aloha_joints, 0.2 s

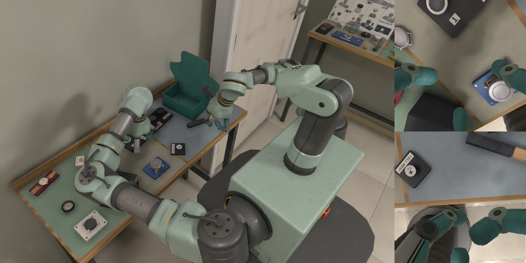R joints 76 48 -72 136 -152 123 -20, 424 -193 128, 30 3 -95, -47 -87 -17, 9, tips 0 0 147, 17 9 109, -17 9 108. L joints 74 17 -67 90 115 -134 -163, 554 65 104, 14 4 -99, -13 -99 -6, 64, tips 0 48 147, 31 -18 138, -32 -18 138. Torso joints 379. Base. Camera -68 442 918, 46 -52 -72, -71 -70 5
[1.293, 0.289, -1.177, 1.566, 2.007, -2.345, -2.836, 0.45, 0.000, 0.048, 0.147, 0.031, -0.018, 0.138, -0.032, -0.018, 0.138, 1.325, 0.831, -1.249, 2.372, -2.646, 2.151, -0.343, 0.07, 0.000, 0.000, 0.147, 0.017, 0.009, 0.109, -0.017, 0.009, 0.108, 0.379, 0.000, 0.000, 0.000]

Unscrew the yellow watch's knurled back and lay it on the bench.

[1.296, 0.284, -1.196, 1.583, 2.040, -2.341, -2.812, 0.38, 0.000, 0.036, 0.138, 0.029, -0.017, 0.134, -0.029, -0.017, 0.134, 1.325, 0.831, -1.249, 2.372, -2.646, 2.151, -0.343, 0.07, 0.000, 0.000, 0.147, 0.017, 0.009, 0.108, -0.017, 0.009, 0.108, 0.379, 0.000, 0.000, 0.000]
